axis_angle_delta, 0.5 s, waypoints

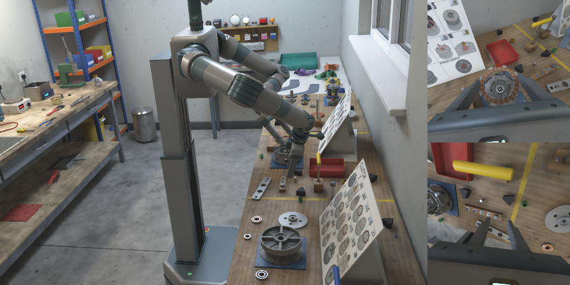R 475 -312 115, -23 21 -95, 1 -97 -22, 49. L 450 2 130, 64 -29 -71, -35 -93 6, 110. Base. Camera 543 -1889 953, -22 89 -40, 98 20 -10

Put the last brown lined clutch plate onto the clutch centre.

right position: 0.9 -13.3 -2.5; rotation: -0.24 -0.52 0.82 20.0
left position: 0.0 -0.3 -0.7; rotation: 0.74 -0.46 -0.48 3.7; gripper: 9.9
base: 0.0 0.0 0.0
